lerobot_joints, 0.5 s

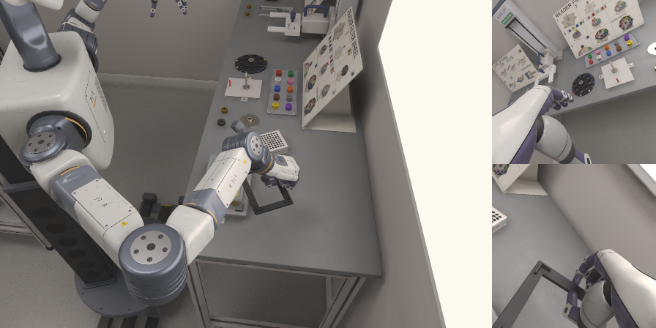R joints 96 59 -102 115 57 -60 61, 560 -230 122, 2 0 -100, 99 11 2, 4, tips 18 33 106, 19 59 108, 6 45 62, -10 42 56, -22 42 51. L joints -33 67 76 118 86 -98 6, 344 517 272, 0 0 -100, -100 0 0, 96, tips 15 12 123, 21 -106 124, 4 -106 125, -13 -107 122, -28 -104 102. Torso joints 639. Base. Camera 345 -775 869, 14 64 -75, 98 -22 0
{"right_j1.pos": 96.4, "right_j2.pos": 59.4, "right_j3.pos": -102.3, "right_j4.pos": 115.5, "right_j5.pos": 57.2, "right_j6.pos": -59.8, "right_j7.pos": 60.6, "right_grip.pos": 5, "right_thumb_x.pos": 18.1, "right_thumb_y.pos": 32.8, "right_thumb_z.pos": 106.4, "right_index_x.pos": 19.1, "right_index_y.pos": 59.0, "right_index_z.pos": 108.1, "right_middle_x.pos": 6.4, "right_middle_y.pos": 45.5, "right_middle_z.pos": 62.4, "right_ring_x.pos": -10.4, "right_ring_y.pos": 42.3, "right_ring_z.pos": 56.3, "right_little_x.pos": -22.0, "right_little_y.pos": 41.9, "right_little_z.pos": 51.2, "left_j1.pos": -32.8, "left_j2.pos": 67.2, "left_j3.pos": 76.3, "left_j4.pos": 118.3, "left_j5.pos": 85.6, "left_j6.pos": -98.1, "left_j7.pos": 6.1, "left_grip.pos": 100, "left_thumb_x.pos": 15.0, "left_thumb_y.pos": 12.0, "left_thumb_z.pos": 123.1, "left_index_x.pos": 21.1, "left_index_y.pos": -105.7, "left_index_z.pos": 124.2, "left_middle_x.pos": 4.0, "left_middle_y.pos": -106.2, "left_middle_z.pos": 125.3, "left_ring_x.pos": -12.5, "left_ring_y.pos": -106.9, "left_ring_z.pos": 121.5, "left_little_x.pos": -28.1, "left_little_y.pos": -104.4, "left_little_z.pos": 102.2, "t1.pos": 638.9, "forward.pos": 0.0, "left.pos": 0.0, "turn_left.pos": 0.0}

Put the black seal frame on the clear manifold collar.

{"right_j1.pos": 98.9, "right_j2.pos": 45.9, "right_j3.pos": -98.4, "right_j4.pos": 129.8, "right_j5.pos": 56.7, "right_j6.pos": -92.0, "right_j7.pos": 101.9, "right_grip.pos": 0, "right_thumb_x.pos": 18.6, "right_thumb_y.pos": 40.4, "right_thumb_z.pos": 102.0, "right_index_x.pos": 19.8, "right_index_y.pos": 50.9, "right_index_z.pos": 103.5, "right_middle_x.pos": 6.5, "right_middle_y.pos": 45.5, "right_middle_z.pos": 62.3, "right_ring_x.pos": -10.1, "right_ring_y.pos": 42.1, "right_ring_z.pos": 56.4, "right_little_x.pos": -21.6, "right_little_y.pos": 42.0, "right_little_z.pos": 51.3, "left_j1.pos": -32.8, "left_j2.pos": 67.2, "left_j3.pos": 76.2, "left_j4.pos": 118.3, "left_j5.pos": 85.6, "left_j6.pos": -98.0, "left_j7.pos": 6.2, "left_grip.pos": 100, "left_thumb_x.pos": 15.0, "left_thumb_y.pos": 12.0, "left_thumb_z.pos": 123.1, "left_index_x.pos": 21.1, "left_index_y.pos": -105.7, "left_index_z.pos": 124.2, "left_middle_x.pos": 4.0, "left_middle_y.pos": -106.2, "left_middle_z.pos": 125.3, "left_ring_x.pos": -12.5, "left_ring_y.pos": -106.9, "left_ring_z.pos": 121.5, "left_little_x.pos": -28.1, "left_little_y.pos": -104.4, "left_little_z.pos": 102.2, "t1.pos": 639.6, "forward.pos": -0.1, "left.pos": -0.2, "turn_left.pos": 0.0}
